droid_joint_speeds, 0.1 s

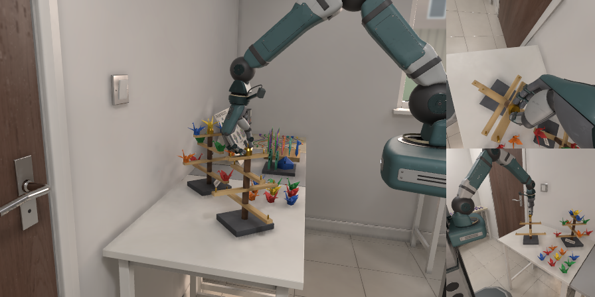R joints -8 32 99 44 -39, 546 60 265, -35 -43 -83, 59 59 -55, 17, tips 15 30 125, 24 60 125, 6 63 126. Torso joints 715. Base. Camera 108 1005 506, 47 -85 -23, -87 -49 3

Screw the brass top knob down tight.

[0.18, -0.05, 0.09, -0.15, 1.94, 0.99, 0.000, 0.000, 0.000, 0.000, 0.000, 0.000, 0.000, 0.000, 0.000, 0.000, 0.000, 0.000, 0.00]
